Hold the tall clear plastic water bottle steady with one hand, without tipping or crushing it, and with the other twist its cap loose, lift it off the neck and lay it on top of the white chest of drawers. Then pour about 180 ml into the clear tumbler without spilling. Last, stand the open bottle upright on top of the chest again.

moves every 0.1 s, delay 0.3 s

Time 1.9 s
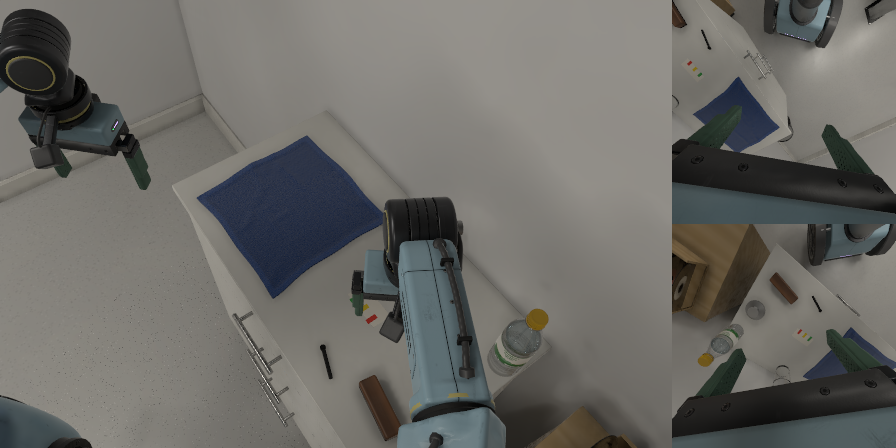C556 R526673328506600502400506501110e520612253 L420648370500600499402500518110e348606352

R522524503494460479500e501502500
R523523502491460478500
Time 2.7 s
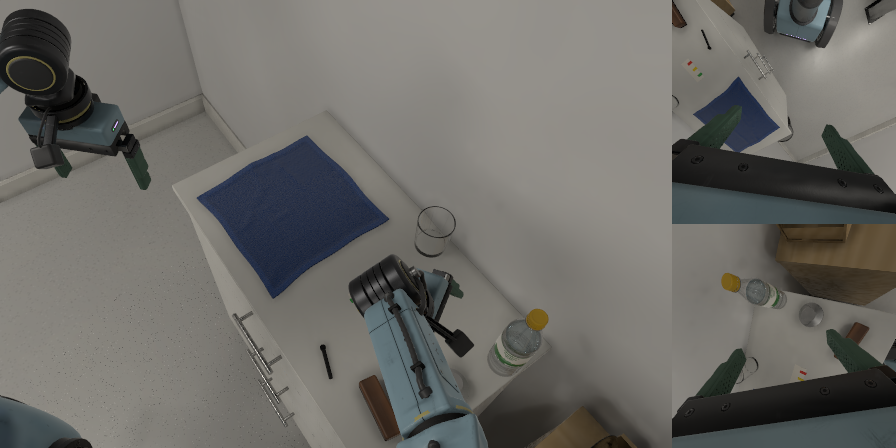C556 R545693330553584514474532409110e522616254 L420648370500600499402500518110e348606352

R521524505482466475500
R523526507484468473500
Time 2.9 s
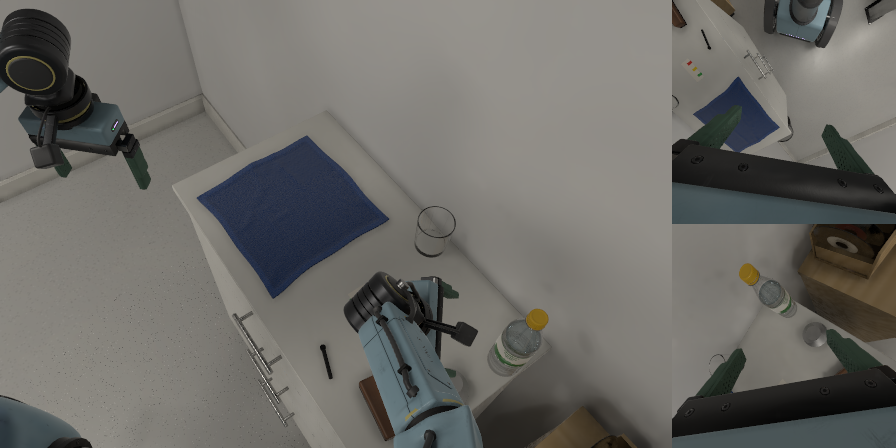C556 R549698330562576519504521402110e522616257 L420648370500600499402500518110e348606352

R527526507493475471500
R531523507506484470500
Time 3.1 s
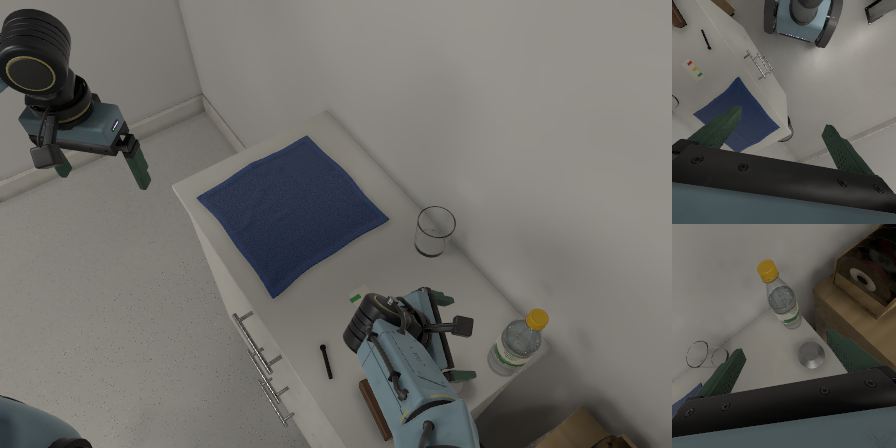C556 R553703331570567526531504405110e523617260 L420648370500600499402500518110e348606352

R528518503516492473500
R522512496521499478500
